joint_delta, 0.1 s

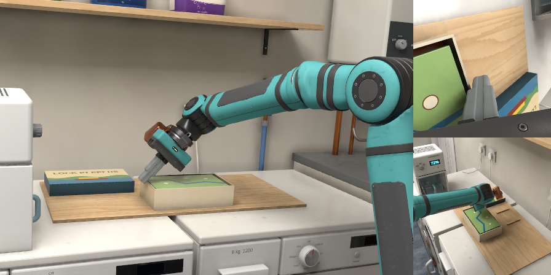R joints 0 10 98 45 66 0, 790 146 78, 19 64 -74, 21 71 67, 0. Base. Camera -343 864 428, 77 -62 -17, -62 -78 6

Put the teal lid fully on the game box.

R503490510585439462501
